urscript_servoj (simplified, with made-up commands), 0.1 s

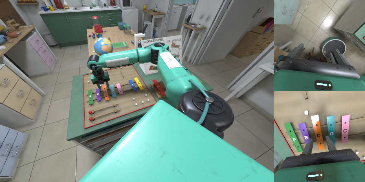R joints 85 44 -93 95 -95 84 77, 618 -240 70, 0 -1 -100, -43 -90 1, 46. L joints -6 115 18 114 117 -90 29, 442 447 318, 0 0 -100, 0 -100 0, 110. Torso joints 568. Base. Head -46 48. Camera 109 -55 577, 46 -48 -75, -72 -69 0
right: servoj([1.4814, 0.7710, -1.6183, 1.6613, -1.6495, 1.4705, 1.3364])
right: rq_move(148)
left: servoj([-0.1028, 2.0002, 0.3223, 1.9874, 2.0425, -1.5747, 0.5116])
left: rq_move(0)
set_torso([0.568])
set_base([0.000, 0.000, 0.0000])
set_head([-0.8083, 0.8396])

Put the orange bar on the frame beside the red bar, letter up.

right: servoj([1.4652, 0.7643, -1.6228, 1.6531, -1.6659, 1.4523, 1.3374])
left: servoj([-0.1020, 1.9994, 0.3219, 1.9877, 2.0426, -1.5751, 0.5115])
set_base([0.000, 0.000, 0.0002])
